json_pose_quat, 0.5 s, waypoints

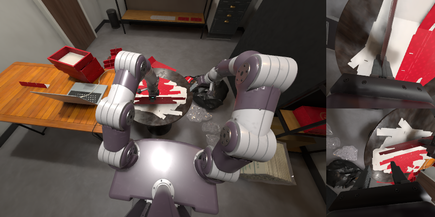R 496 -149 224, 16 33 -93, -22 93 30, 56. L 473 148 91, 2 10 -99, 98 18 4, 5. Camera 10 8 776, 50 6 -86, 12 -99 0
{"right": {"position": [0.496, -0.149, 0.224], "rotation": [0.099, -0.094, 0.978, 0.160], "gripper": 0.056}, "left": {"position": [0.473, 0.148, 0.091], "rotation": [0.024, -0.637, -0.769, -0.047], "gripper": 0.005}}

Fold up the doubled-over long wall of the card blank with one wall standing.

{"right": {"position": [0.495, -0.149, 0.224], "rotation": [0.099, -0.094, 0.977, 0.161]}, "left": {"position": [0.474, 0.139, 0.108], "rotation": [0.066, -0.635, -0.765, -0.082], "gripper": 0.004}}
